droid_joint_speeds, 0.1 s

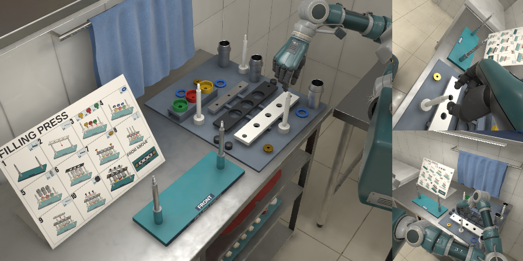R joints -38 80 54 123 117 -81 -43, 344 -289 200, 0 0 -100, 32 95 0, 15, tips 15 26 124, 15 68 125, 7 43 75, -10 40 66, -21 39 60. Torso joints 639. Base. Camera 191 829 1036, 28 -68 -68, -93 -37 -1

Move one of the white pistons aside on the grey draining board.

[-0.11, -0.15, -0.25, 0.07, -0.23, 0.21, -0.17, 0.84, 0.000, 0.000, 0.000, 0.000, 0.000, 0.000, 0.000, 0.000, 0.000, 0.000, 0.000, 0.000, 0.000, 0.000, 0.000, 0.000, 0.000, 0.000, 0.00]
